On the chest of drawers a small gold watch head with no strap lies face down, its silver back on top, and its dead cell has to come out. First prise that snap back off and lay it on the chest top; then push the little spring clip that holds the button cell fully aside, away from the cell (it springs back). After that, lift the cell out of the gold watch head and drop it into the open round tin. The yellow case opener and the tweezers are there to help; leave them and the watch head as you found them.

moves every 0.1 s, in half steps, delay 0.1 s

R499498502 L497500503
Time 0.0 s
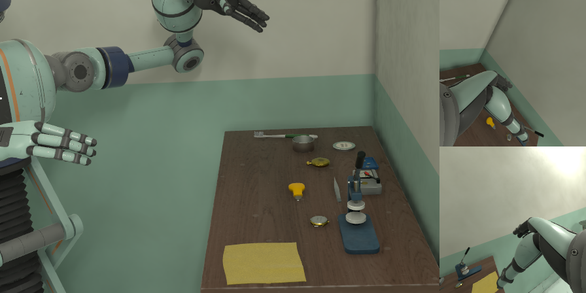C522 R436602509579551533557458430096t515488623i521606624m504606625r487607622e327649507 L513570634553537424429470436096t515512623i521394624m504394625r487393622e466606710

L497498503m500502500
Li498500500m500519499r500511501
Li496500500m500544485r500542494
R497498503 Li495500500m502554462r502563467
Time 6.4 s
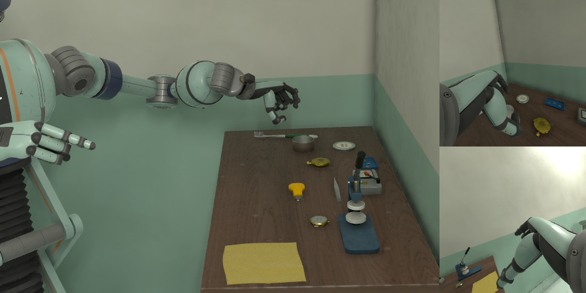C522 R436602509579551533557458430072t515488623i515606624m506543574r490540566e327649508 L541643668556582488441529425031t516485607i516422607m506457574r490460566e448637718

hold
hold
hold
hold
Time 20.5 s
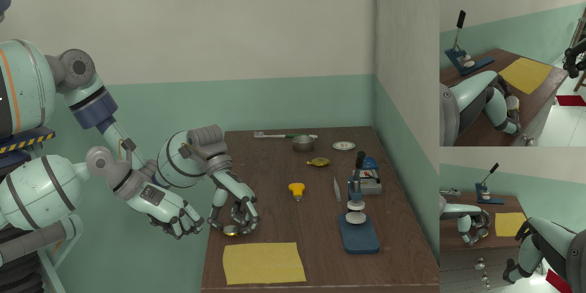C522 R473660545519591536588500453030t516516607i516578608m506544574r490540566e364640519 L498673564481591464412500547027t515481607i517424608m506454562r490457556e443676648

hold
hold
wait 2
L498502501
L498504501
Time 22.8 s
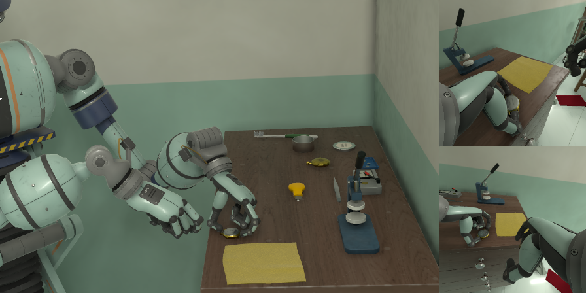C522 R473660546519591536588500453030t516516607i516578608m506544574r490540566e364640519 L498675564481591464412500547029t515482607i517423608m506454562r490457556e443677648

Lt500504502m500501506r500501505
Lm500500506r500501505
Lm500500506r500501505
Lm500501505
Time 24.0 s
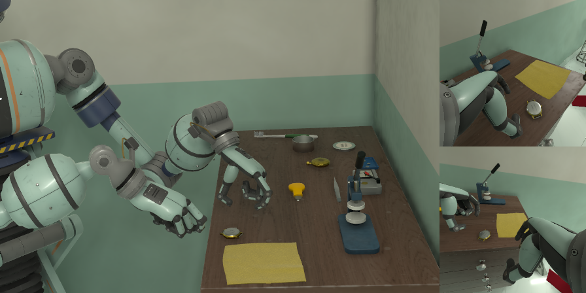C522 R477661549519591536588500453030t516516607i516578608m506544574r490540566e368639522 L509663578488595471407499536033t515486609i516420610m506456574r490460566e452671652

R569510558e569460548 L559484584517480495500
R572512562e570438546 L557482582517480495500
R566510555e566434547 L557482582517480493500
R553520544e554450548 L557482582517480493500
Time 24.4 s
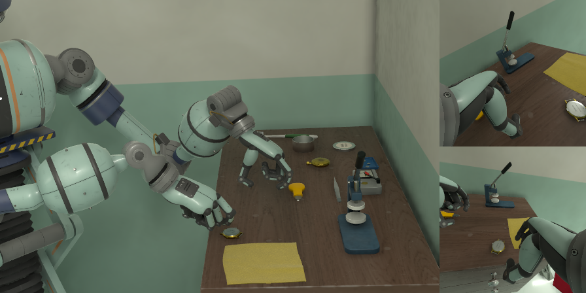C522 R490663559518591536589501454030t516516607i516578608m506544574r490540566e378632529 L520660593493598480403498524033t515486609i516420610m506456574r490460566e457667657

R538530533e541466545 L557484582517480493500
R524532521e526480537 L556484578515482496500
R512526513e518490528 L550486572514484496500
R502516506e511498520 L541488562512486497500
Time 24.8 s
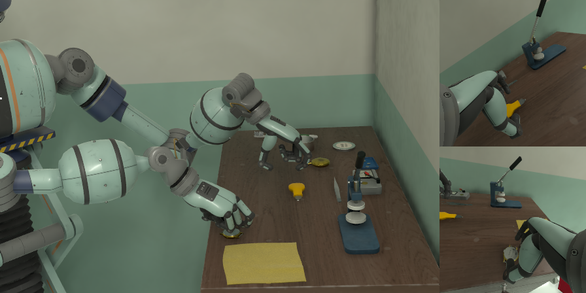C522 R498670565518591536589501454030t516516607i516578608m506544574r490540566e386624536 L532657610499600491401500511033t515486609i516420610m506456574r490460566e462661664

R497502503 L529488546509490496500
L514494523
L502498508
hold
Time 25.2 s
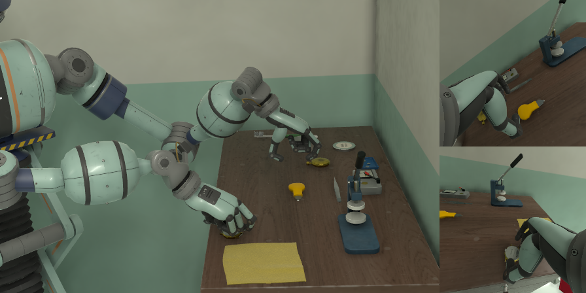C522 R499671565519591536588500453030t516516607i516578608m506544574r490540566e387623537 L538656618501600496400501505033t515486609i516420610m506456574r490460566e464658668

hold
Li500499501
Lt501502505i500495507m500500507r500501502
Lt502509512i501487513m499495525r500501518
Lt499518513i503480512m498470544r498485543
Lt498521508i505485507m496448540r497453551
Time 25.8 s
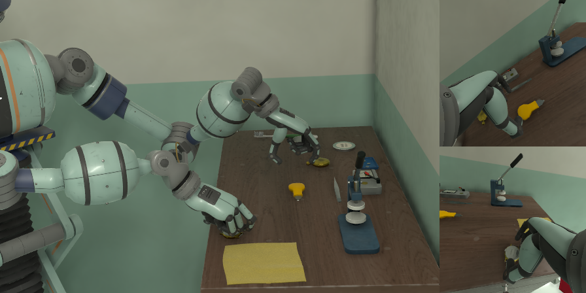C522 R499671565519591536589500453030t516516607i516578608m506544574r490540566e387623537 L538656618501600496400501505046t517493618i516409621m506455593r490462579e464658668

Lt500515502i504490501m497452523r497441533
Lt500507500m501471505r500456510
Lt500503500m502484500r501476499
Lr500488498
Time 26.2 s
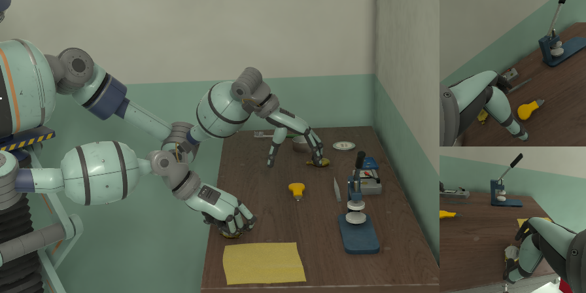C522 R499671565519591536588500453030t516516607i516578608m506544574r490540566e387623537 L538656618501600496400501505096t515512623i520395624m503401626r487402623e464658668

Lr500494499
hold
L499500502t500494501i500506501m500502500r500502500
L499504502t500490501i500510501m500505500r500506500
L501508502t500489501i501511501m500509500r500509500
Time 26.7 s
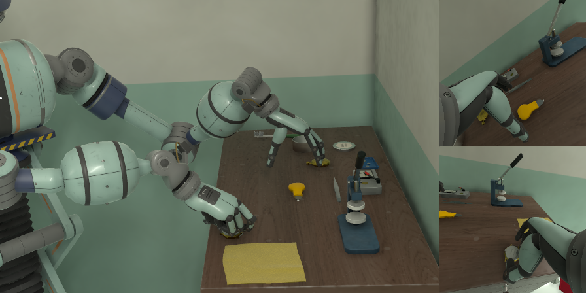C522 R499671565519591536588500453030t516516607i516578608m506544574r490540566e387623537 L538656618501600496400501505096t515510623i520397624m504394625r488394621e464658668

L501510502t500489500i501510500m500510500r500510500
L501512502t500490500i500510500m500510500r500510500
L499512502t500489500i500510500m500510500r500510500
L501510502i500506500m500511500r500511500
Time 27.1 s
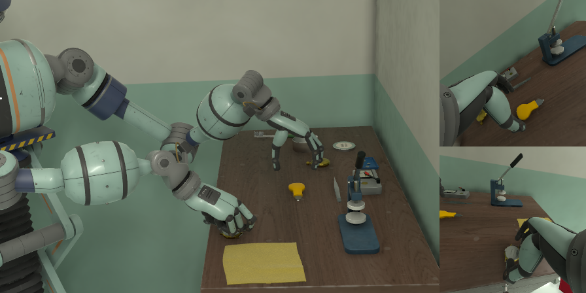C522 R499671565519591536588500453030t516516607i516578608m506544574r490540566e387623537 L538658618501600496400501505072t515496624i521411625m504406625r488406621e463659668

L501510502t500494500i500505500m500511500r500511500
L501510502t500496500i500505500m500505500r500505500
L501512502t500497500m500505500r500504500
L501512504t500498500i500502500m500501500
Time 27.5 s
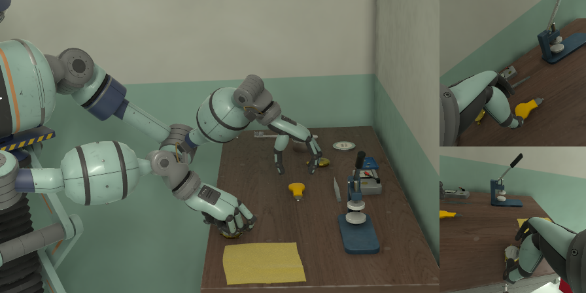C522 R499671565519591536589500453030t516516607i516578608m506544574r490540566e387623537 L539661618501600496400501505053t515487624i521420625m504419625r488419621e462660669

R495500503 L501512504t500492500i500504500m500503500
R495504505 L501510502t500499500i500501500m500501500
R493506506 L501510502i500499500
R493504506 L499510502
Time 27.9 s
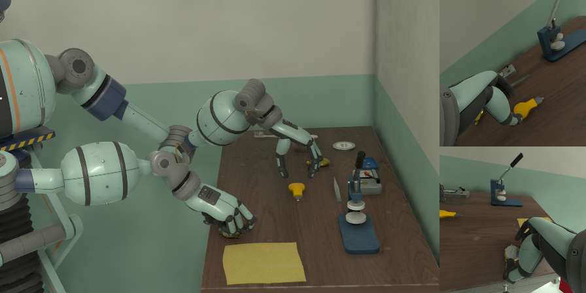C522 R499672566519591536589500453030t516516607i516578608m506544574r490540566e387623537 L540664618501600496400501505046t515483624i521423625m504421625r488421622e461661669

R493504504 L499510502
R493504506 L501510502
hold
hold
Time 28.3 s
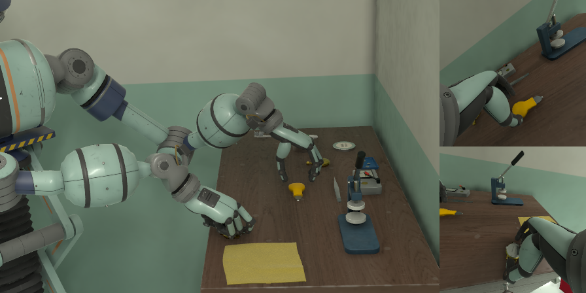C522 R498673566519591536589500453030t516516607i516578608m506544574r490540566e386624537 L540666618501600496400501505048t515485624i521422625m504421625r488421622e461661669

hold
R496498501
R496500501
R496502501
R496504501
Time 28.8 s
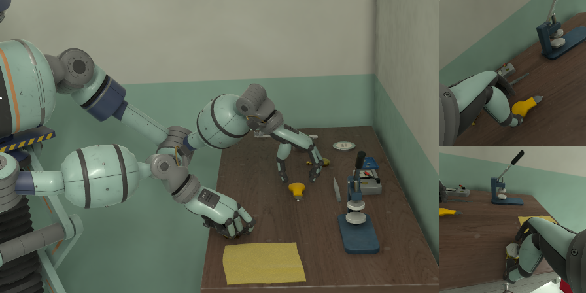C522 R498673566519591536589500453030t516516607i516578608m506544574r490540566e386624537 L540666618501600496400501505048t515485624i521422625m504421625r488421622e461661669

R496506501
R497506503
R495504503
R495504503
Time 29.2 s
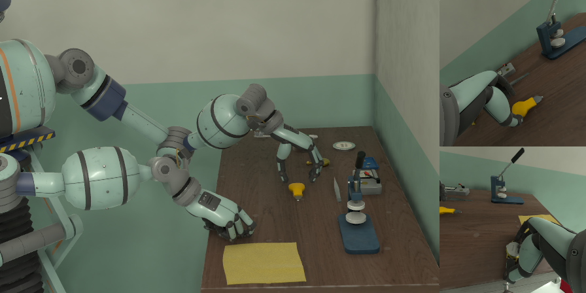C522 R499675566519591536589500453030t516516607i516578608m506544574r490540566e387625538 L540666618501600496400501505048t515485624i521422625m504421625r488421622e461661669

R494504502
R494506502
R495498503
Ri499500500
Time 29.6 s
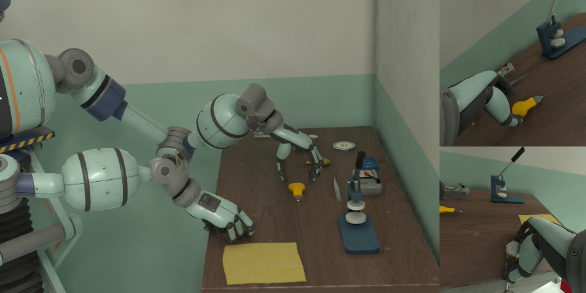C522 R498675566519591536589500453030t516516607i516578608m506544574r490540566e386625538 L540666618501600496400501505048t515485624i521422625m504421625r488421622e461661669

Rt500499500
hold
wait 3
L497504503
L497508503
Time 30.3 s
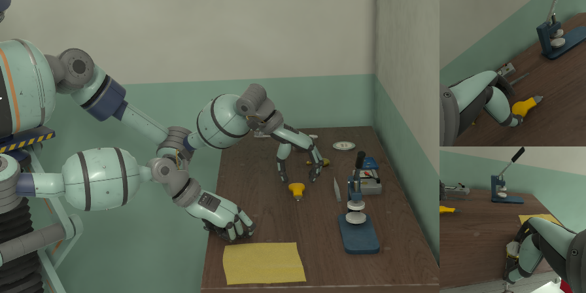C522 R498675566519591536589500453030t516516607i516578608m506544574r490540566e387625538 L540666618501600496400501505048t515485624i521422625m504421625r488421622e461661669

L496508501
L496508501
L496508501
L499506502
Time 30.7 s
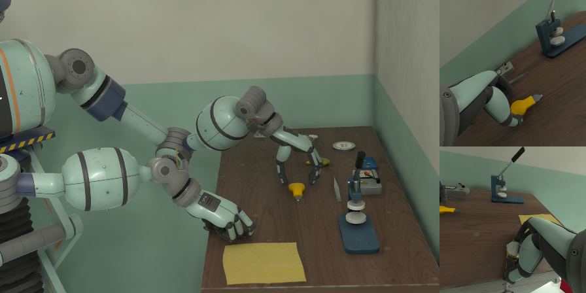C522 R498675566519591536589500453030t516516607i516578608m506544574r490540566e387625538 L540668618501600496400501505048t515485624i521422625m504421625r488421622e460662670

L499504502
L499504502
L499506502
L499506502
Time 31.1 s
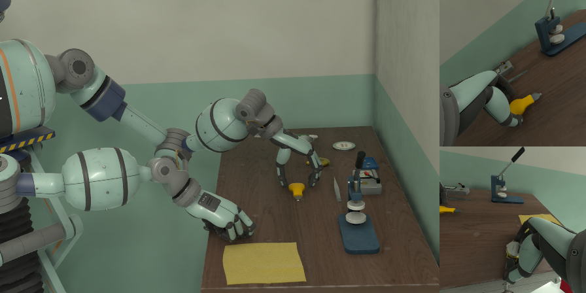C522 R498675566519591536589500453030t516516607i516578608m506544574r490540566e387625538 L540669618501600496400501505048t515485624i521422625m504421625r488421622e459663670

L496506501
L496506501
Ri500499500 L499506502
L499506502
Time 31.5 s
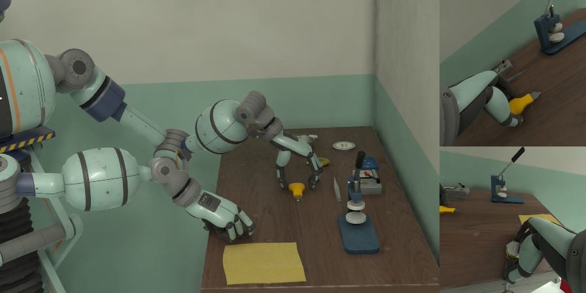C522 R498675566519591536589500453030t516516607i516578608m506544574r490540566e387625538 L540671618501600496400501505048t515485624i521422625m504421625r488421622e459663670

L497498503
Ri500501500 Lm499500500
Lt499500500
hold
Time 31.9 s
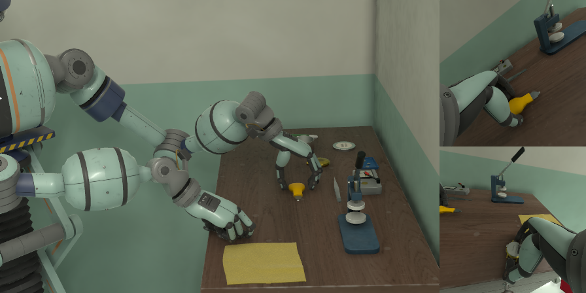C522 R498675566519591536589500453030t516516607i516578608m506544574r490540566e387625538 L539671618501600496400501505049t515485624i521422625m504421625r488421622e459663670

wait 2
R494496502t500502500i500498500 L501500502t500498500i500502500m501502500r500502500
Rt500505499i500495500 Lt500495500i500505500m501505500r500505500
Lm500505500
R497496503i500498500 Lt500495500i500505500m500505500r500505500
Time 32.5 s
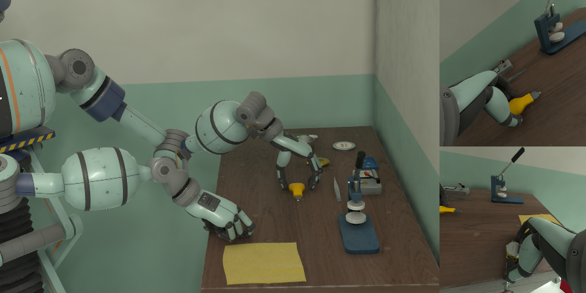C522 R498675566519591536589500453027t516518607i516576608m506544574r490540566e386625537 L540671618501600496400501505045t515483624i521424625m504424625r488423622e459663670

Rt501504499i501496498m500500499r500501499 Lt500496500i500505500m500505500r500505500
Rt501505499i501495498m500500498r500501498 Lt500496500i500505500m500505500r500505500
Rt500506499i501494498m500500497r500500498 Lt500499500i500501500m500505500r500505500
Ri501493499m500500497r500500498 Lt501500500i500499500m500505500r500505500
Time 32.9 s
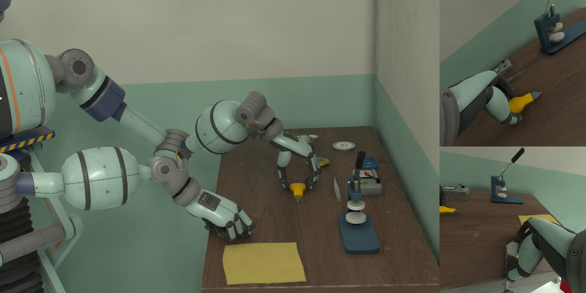C522 R498675566519591536588500453026t517518607i516576607m506544573r490541564e387625538 L540671618501600496400501505035t515480625i521430626m504431625r488430622e459663670

Rt500507498i501493498r500500498 Lt501491498i500505499m500502499r500505500
Rt500508498i501492498m500500498 Lt502474493i499514496m500505497
Lt503461486i499522493m500509496
Rt500509498i501491497r500501499 Lt504459484i499524492m500512496
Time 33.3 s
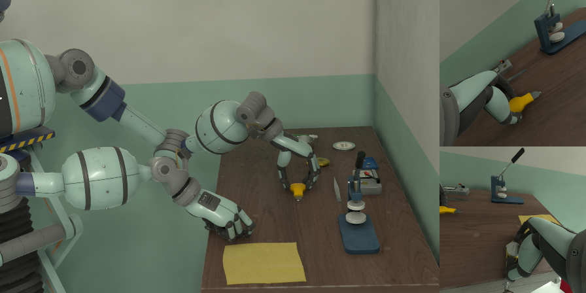C522 R498675566519591536588500453026t516519607i516576608m506544570r490541562e387625538 L540671618501600496400501505033t515478624i521430625m504432625r488436622e459663670

Li499525492m501513496
Rt500510497i501489496m500500499r500500499 Lr500501500
R495500503 Lm501514495
R495504503t501512497i502488496m500500499r500500499 Li500526491
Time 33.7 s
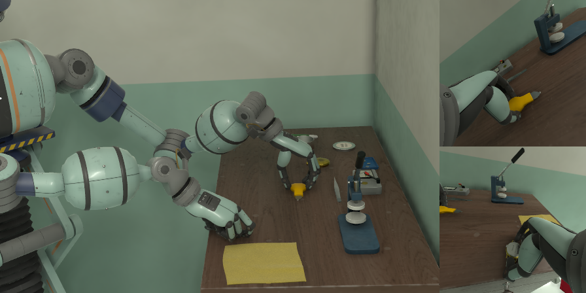C522 R498675566519591536589500453026t516519607i516576608m506544569r490541561e387625538 L540671618501600496400501505031t514476624i520430625m504431625r488436622e459663670

R495510503
R494516502t500513496i502487496m500500499r500501499
R494520502
R495524503t500515496i502486496m500500499r500500499
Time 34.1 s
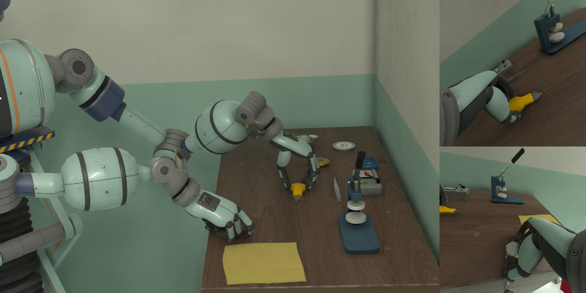C522 R498675566519591536589500454026t517518607i517576607m506544568r490542560e386625538 L540671618501600496400502505030t514476624i523430625m504432625r488437622e459663670

R494524502
R494526502
R495528503t500517495i502484496m500501499r500500499
R495528503
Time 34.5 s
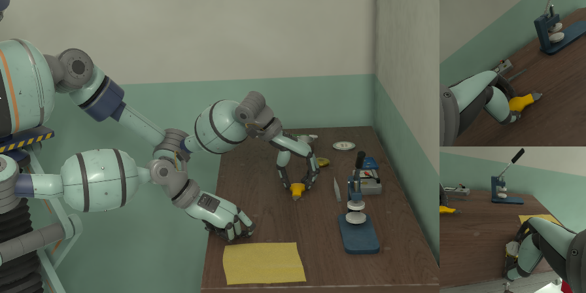C522 R498676566520591536589499454026t518518607i517576606m506544567r490542559e386626538 L539671618501600496400502505030t514476624i523431625m504432625r488437622e459663670

hold
Rt500518495i502483496m500500499
R495528503 Lt507461484
Rt499520494i502482495m500500499r500501499 L500498500
R495530503 L499478498500502500500
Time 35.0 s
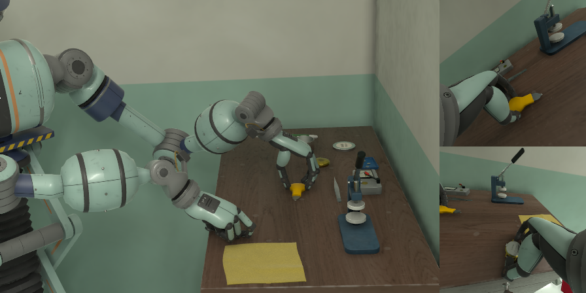C522 R498676566520591536589499454027t519518606i518576606m506545565r490542558e386626538 L539670618501600496400502505030t514476624i523430625m504432625r488437622e459663670

Rt499521494i502481494m500500499 L500460494500506500500
L498466484502518501500
Rt499522493i502480493m500500499r500500499 L494486470504530501500
R495532503 L491498465504536501500
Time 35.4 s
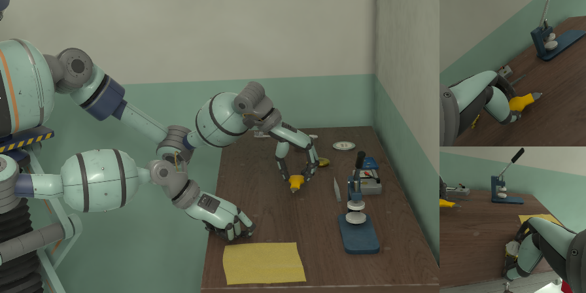C522 R498676566520591536589499454027t519518606i517576605m506545564r490543557e386626538 L538664614501600498401501517030t515476624i523430625m504432625r488437622e462660669

Rt500523492i503479493m500500499 L490498463504538501500
L490500463504538501500
Rt500524492i504478493r500501499 L492500463504536501500
L492500463502538501500
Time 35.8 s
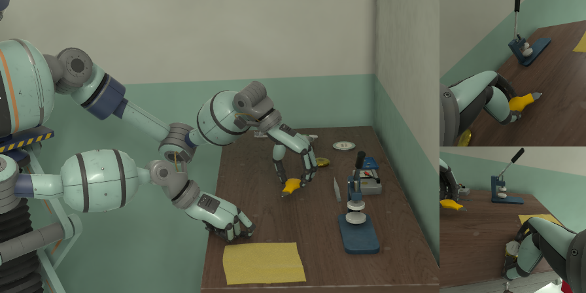C522 R498676566520591536589499454027t520519607i517576605m506545564r490543557e386626538 L536663607501600501410501543030t515476624i523430625m504432625r488437622e464658668

L492500463502538501500
L492502463504538499500
L492500463504536499500
L490500463504536501500
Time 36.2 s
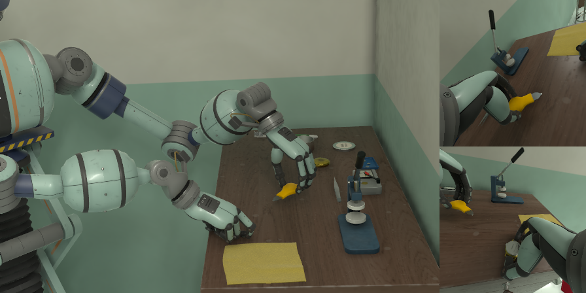C522 R498676566520591536589499454027t520519606i518576605m506545564r490544556e386626538 L534663600502600503422500563030t515476624i523430625m504432625r488437622e465657666

L490500463504536501500
L490500463504538501500
L492500463502538501500t507461484i497526491
L492498463502538501500
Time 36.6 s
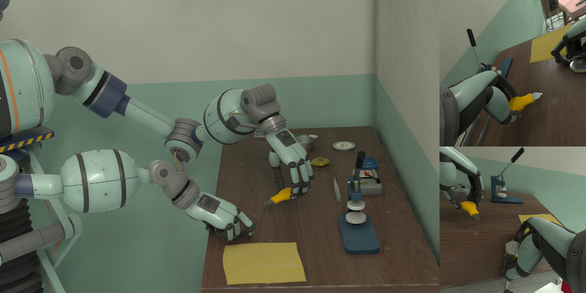C522 R498676566520591536589499454027t520519606i518576605m506545564r490544556e386626538 L532662591504600506445497583030t515476624i523430625m504432625r488437622e469653662

L490500463504536501500
L491500465504534501500
L489504466502532501500
L481508459502528499500
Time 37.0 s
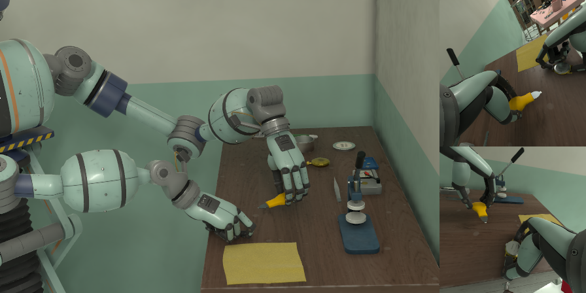C522 R498676566520591536589499454027t520519606i518576605m506545564r490544556e386626538 L530662584505600508465494593030t517476624i522430626m504433625r488437622e471650658

L473514453502524499500
L469518454501518502500
L473518462499512502500
L478514471498508501500
